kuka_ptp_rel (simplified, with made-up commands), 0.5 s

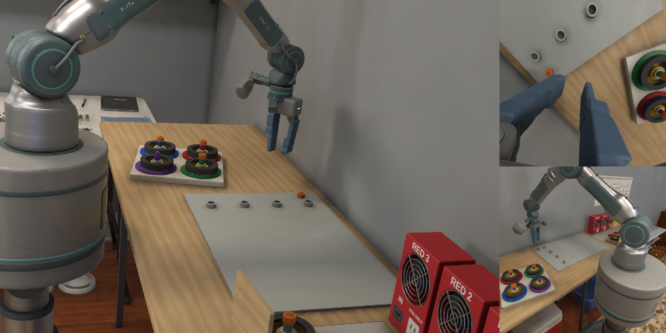R joints -18 49 83 2 47 -23, 638 225 136, 0 1 -100, -64 77 1, 31. Torso joints 269. Base. Camera 40 -1373 676, 30 89 -33, 95 -28 11

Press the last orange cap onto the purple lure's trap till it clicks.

PTP_REL {A1 4.38, A2 10.76, A3 -13.21, A4 -0.30, A5 2.48, A6 -9.59}
